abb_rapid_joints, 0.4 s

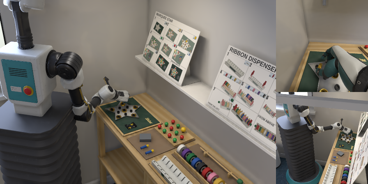R joints 15 -2 65 -45 -37 99, 590 -270 65, 55 16 -82, 44 -89 12, 24, tips 15 20 124, 15 73 125, 6 44 74, -10 40 66, -21 39 60. Torso joints 447. Base. Camera -1188 -743 1160, 85 18 -49, 21 -98 1
MoveAbsJ [15.0,-1.6,64.6,-44.8,-37.5,99.3], vmax, fine, tool0;
g_MoveTo 23.7;
Set_thumb [15.5,19.8,124.1];
Set_index [15.4,73.3,124.9];
Set_middle [6.1,43.7,73.9];
Set_ring [-10.0,40.3,65.8];
Set_little [-21.1,38.8,59.5];
Set_torso [447.1];
Set_base [0.0,0.0,0.0];

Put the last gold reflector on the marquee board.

MoveAbsJ [17.3,-2.8,62.7,-43.6,-44.7,106.2], vmax, fine, tool0;
g_MoveTo 23.9;
Set_thumb [15.6,19.6,124.1];
Set_index [15.3,73.3,124.8];
Set_middle [6.1,43.8,74.0];
Set_ring [-10.1,40.4,65.2];
Set_little [-21.6,39.5,58.9];
Set_base [0.1,-0.1,0.0];
